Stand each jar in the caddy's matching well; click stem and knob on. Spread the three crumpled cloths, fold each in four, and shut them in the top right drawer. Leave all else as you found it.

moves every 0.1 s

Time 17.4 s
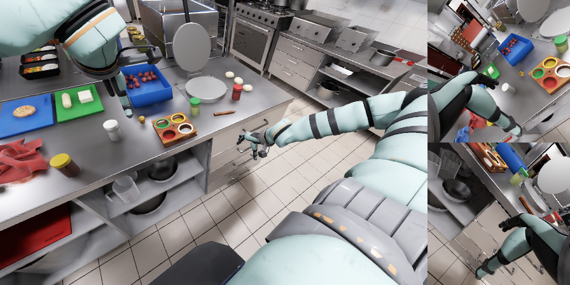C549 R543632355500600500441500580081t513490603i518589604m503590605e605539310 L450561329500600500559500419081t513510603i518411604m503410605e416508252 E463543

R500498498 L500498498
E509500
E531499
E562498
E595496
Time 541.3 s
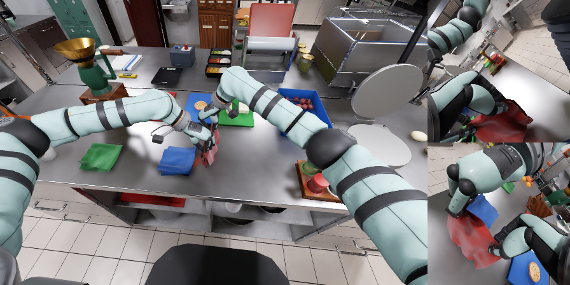C550 R495609355514599498402514513000t512528605i517540605m504541605e561570301 L492609332514599498402515513000t510472605i515460605m504459605e401563302 E506546

R501499498500500499500 L501498499500500499500
R501498498500500497500 L501498499500500497500
R502498498499500493500 L502498498500500494500
R502498498498500490500 L502498498499500490500
R503498498498500488500 L503498498498500488500
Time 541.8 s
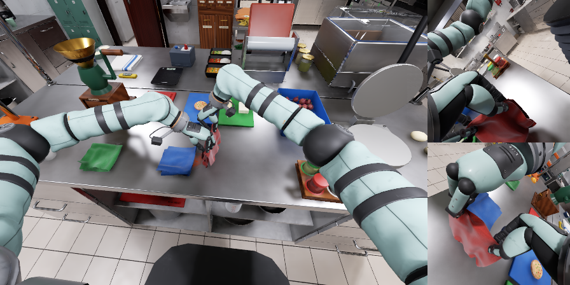C550 R496609355522598497403522513000t512528605i517540605m504541605e557567302 L493608332521598497403521513000t510472605i515460605m504459605e399566300 E506546

R503498499499499486500 L504498499498500487500
R504498499499500485500 L504498499499500486500
R503498498498500486500 L504499498499500486500
R504499497498500486500 L505500498498499486500
R506500497498500485500 L506501498498499486500
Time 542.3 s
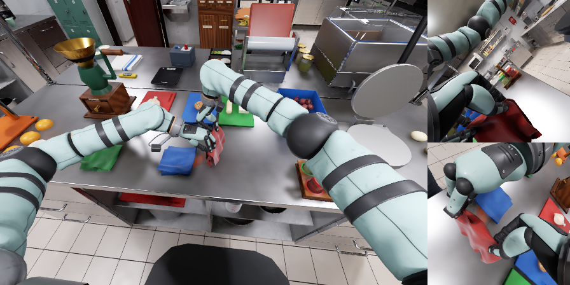C550 R499608354548587493413549511000t512528605i517540605m504541605e546560302 L496608331548588494413548511000t510472605i514459605m504459605e398579295 E506546

R508501498498500485500 L508503498499500486500
R510503497499500486500 L510505497499500486500
R512505496499500486500 L513506497498500486500
R514506496498500486500 L515506497498500488500
R516507496499500488500e481497493 L517507497499500491500e520527491
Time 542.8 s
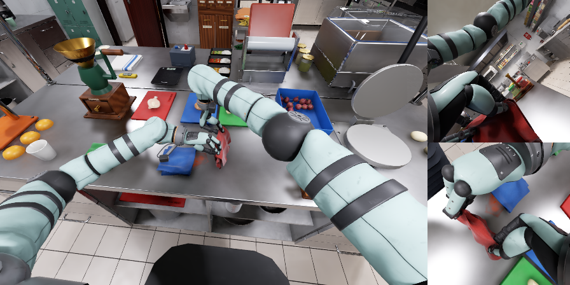C550 R505611354570571490430571509000t512528605i517540605m504541605e532557299 L502611331568572491428569509000t510472605i514459605m504458605e404594289 E506546

R518507495500499490500e500501500 L518507496499500493500
R521507495499499492500e510506503 L519508496500500495500
R521508495499500494500e514508504 L519508496500500497500
R520508495e520508506 L519508497
R519508495500500499500e524507505 L519508497500499501500
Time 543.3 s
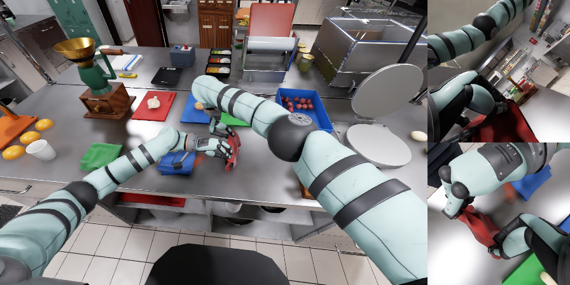C550 R514615353579561490440580508000t512528605i517540605m504541605e538560301 L511615329574566490434575509000t510472605i514459605m504458605e413602287 E506546

R519509495500500502500 L519508496501500504500
R519508495500500504500 L518508496501500506500
R518507496500500505500 L516507497501500506500
R515506497501501505500 L514506497501500506500
R511504497501501504500 L510503497501500504500
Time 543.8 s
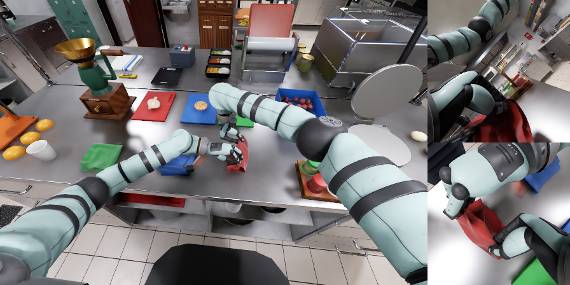C550 R523621351576565491436576508000t512528605i517540605m504541605e554564303 L520621328569572491429569510000t510472605i514459605m504458605e419602291 E506546

R507502498 L506501498501499502500
R503500498500500501500
L500499499500500501500
hold
hold
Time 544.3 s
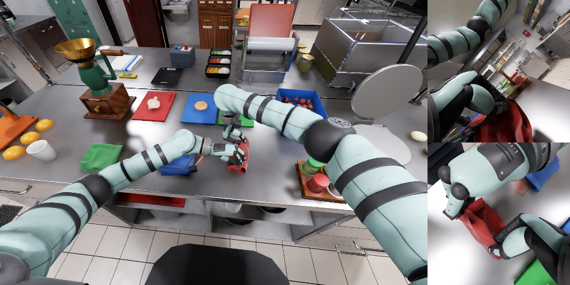C550 R525622351574567490433574509000t512528605i517540605m504541605e557564303 L522622328566575492426567510000t510472605i514459605m504458605e419601292 E506546

hold
hold
R502499498500500501500 L502499498500500501500
R503500498500500503500 L504500498501500503500
R506502498501500506500 L506502498501500507500
R509503498501500509500 L509505498501500510500
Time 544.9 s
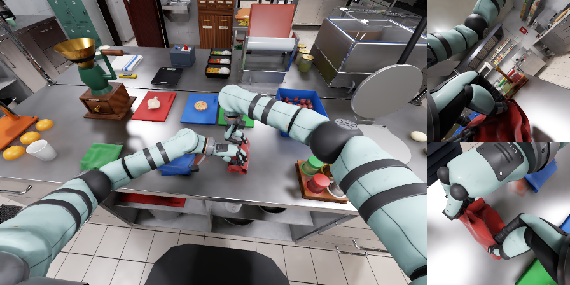C550 R527623351569572491429570509000t512528605i517540605m504541605e561565303 L524623328561579492421561510000t510472605i514459605m504458605e420599294 E506546

R511504498501500511500 L512506497502500512500
R512506498502500512500 L514506497502500514500
R512506497502500512500 L513507497502500514500
R512506497501500512500 L513507497502500514500e516476520
R512506497501500512500 L512506497502500514500
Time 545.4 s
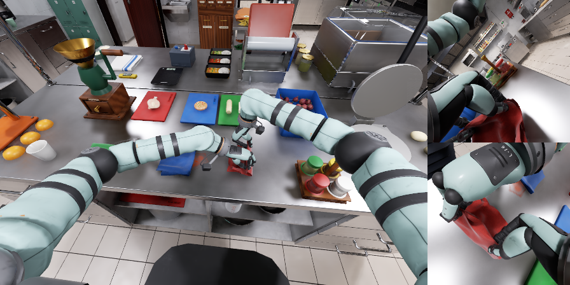C550 R532628350551586493415552511000t512528605i517540605m504541605e576570299 L530628327538592495409539512000t510472605i514459605m504459605e426588303 E506546

R512506497502500513500 L511506497502500514500
R511506498502500513500 L510505497502500514500
R510505498501500512500 L510504497502500515500
R509504497501500512500 L509503497502500515500
R509504497502500513500 L508502498502500514500
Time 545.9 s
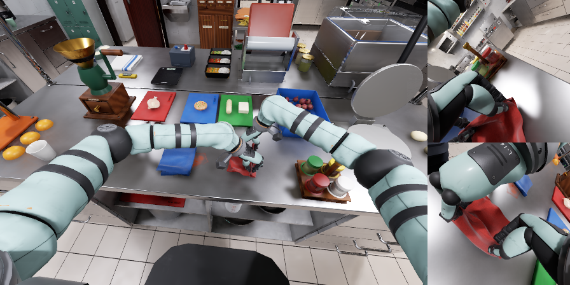C550 R537631349530595496405530512000t512528605i517540605m504541605e587577293 L534632326512599498402512513000t510472605i515460605m504459605e437576311 E506546

R509504498502500513500 L508502498502500514500
R509504498501500512500 L508503498502500514500
R508504498501500511500 L507503498502500513500
R507503498501500509500 L506502498502500511500
R504502498501500506500 L504501498501500507500m500505497
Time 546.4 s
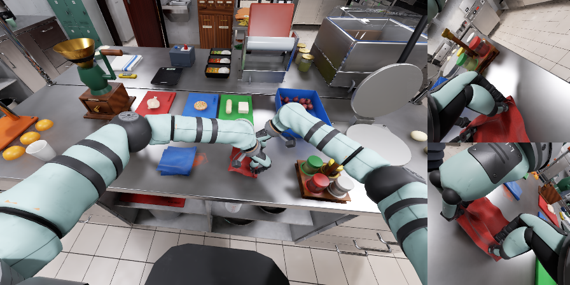C550 R541634349510600498401510512000t512528605i517540605m504541605e594583286 L538634326489599501401489513000t510472605i515460605m504459605e451568313 E506546

R502501498501500504500 L501500498501500504500
hold
L499498499500500501500
hold
hold
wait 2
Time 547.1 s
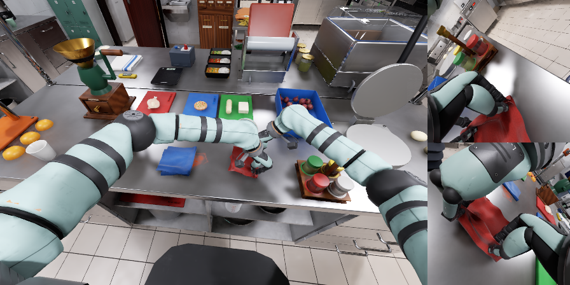C550 R541635349507600499401507512000t512528605i517540605m504541605e595585285 L538635326486599502402486513000t510472605i515460605m503459605e454567312 E506546

R498498499
R497498499 L498499499
hold
L498498499
hold
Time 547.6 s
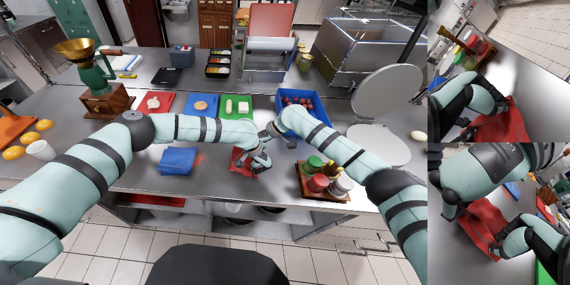C550 R541635349507600499401507512000t512528605i517540605m504541605e595585285 L538635326486599502402486513000t510472605i515460605m503459605e454567313 E506546

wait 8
Rt502512496i501496498m500500499 Lt504487496i502505498m500499499
Rt501501499i501508501m499509500 Lt503498499i503493501m500490500
Rt501494500i501516501m499514500 Lt502506499i502485500m500486500
Rt501493500i500516500m500514500 Lt502507500i502484500m500487500
Rm500509500 Lt501507500
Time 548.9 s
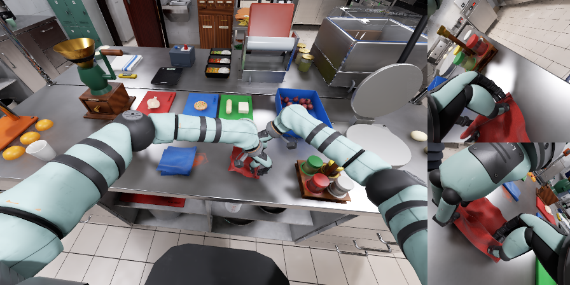C550 R541635349507600499401507512016t513525604i518553606m503554605e595585285 L538635326486599502402486513016t512475604i517448605m503446605e454567313 E506546

Rt500497500i500504500m500503500 Li501495500m500497500
Lt500501500
Li500501500
hold
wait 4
R500495499 L500496498
